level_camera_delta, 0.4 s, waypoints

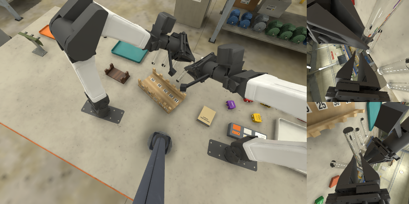R 156 463 374, -32 56 76, -51 -78 36, 14. L 182 457 424, 91 41 9, -41 86 31, 14. Camera 580, 1 91 42, 100 -1 0

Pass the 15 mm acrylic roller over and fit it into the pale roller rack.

R500500500500500500490 L500500499500500500520
